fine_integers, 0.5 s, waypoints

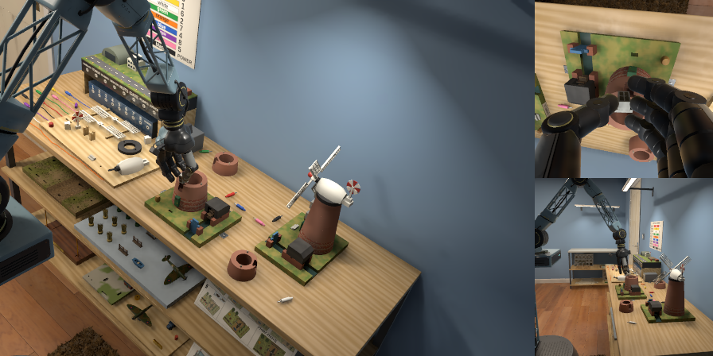R 679 -11 165, 14 -13 -98, -1 99 -14, 14, tips 0 -19 176, 30 13 177, 0 18 178, -30 13 177. Base. Camera -250 -865 1106, 70 41 -58, 60 -78 18
67874,-1139,16479,-270,29949,-2023,1416,0,-1917,17591,3034,1308,17728,0,1829,17835,-3034,1270,17742,0,0,0

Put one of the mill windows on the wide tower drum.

67733,-566,15348,-196,29958,-2645,0,0,-1668,17491,3034,1417,17730,0,1431,17739,-3034,1335,17760,-32,1,-1
